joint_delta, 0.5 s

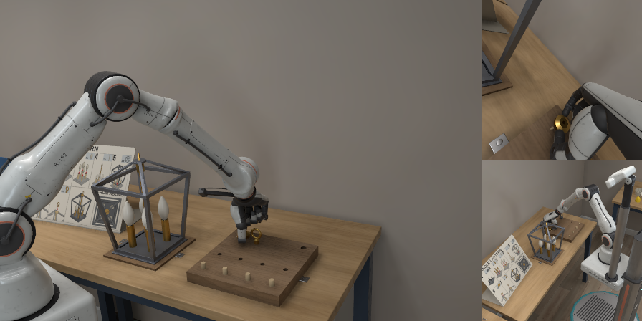R joints 15 42 93 50 38 -108, 727 -52 -3, 1 1 -100, 82 58 2, 19, tips 23 38 154, 24 94 155, 9 61 94, -14 58 84, -30 58 76. Torso joints 576. Base. Camera -231 -965 680, 69 65 -31, 67 -74 -6

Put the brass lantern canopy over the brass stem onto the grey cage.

R500484502477509521486t501504499i501497500m500503495r499503495l500501497 B500500500
